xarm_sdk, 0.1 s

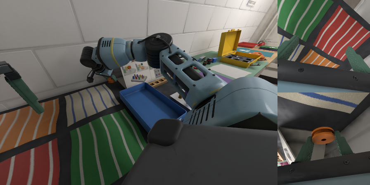R 667 -418 63, 13 -55 -82, 97 23 0, 49. L 433 -2 239, 0 0 -100, 0 100 0, 110. Base. Head -54 37. Camera 198 -71 371, 46 -65 -60, -81 -58 0
right.set_servo_cartesian([666.8, -417.6, 63.1, 179.9, 34.6, 103.5])
right.set_gripper_position(378)
left.set_servo_cartesian([432.5, -1.7, 239.0, -180.0, 0.0, -179.9])
left.set_gripper_position(850)
base.move(0.0, 0.0, 0.0)
head.move(-54.5, 37.2)

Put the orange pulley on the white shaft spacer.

right.set_servo_cartesian([643.1, -405.4, 81.7, 180.0, 34.5, 103.5])
right.set_gripper_position(301)
left.set_servo_cartesian([432.4, -1.7, 239.1, -180.0, 0.0, -179.9])
head.move(-54.4, 37.2)
